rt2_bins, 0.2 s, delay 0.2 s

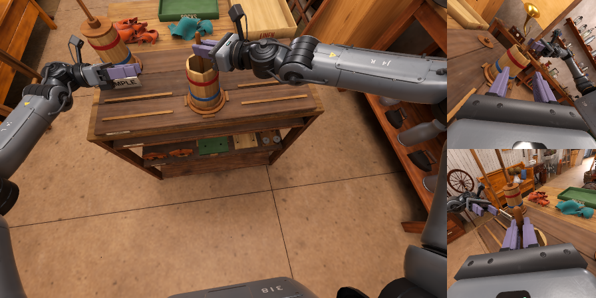R 675 -1 1096, 62 74 -26, 77 -64 -1, 13. L 672 209 1046, 6 -100 -4, -82 -7 57, 50. Base. Camera 215 -8 1453, 36 -5 -93, -14 -99 0

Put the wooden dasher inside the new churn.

0 128 128 128 128 128 128 121 128 128 128 128 128 128 119 128 128 128
